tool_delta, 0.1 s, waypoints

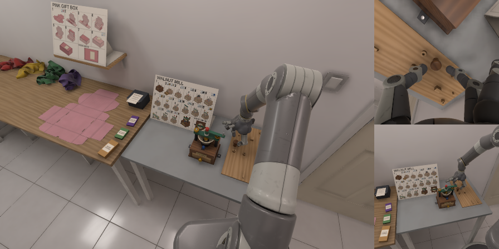R 290 823 632, -1 100 3, -27 -3 96, 45, tips 0 -35 176, 30 124 157, 0 33 178, -30 125 157. Base. Camera 900, 0 74 67, 100 0 0

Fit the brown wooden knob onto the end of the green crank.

R500500506500500500501t500499500i500500500m500500500r500499500 B500500500
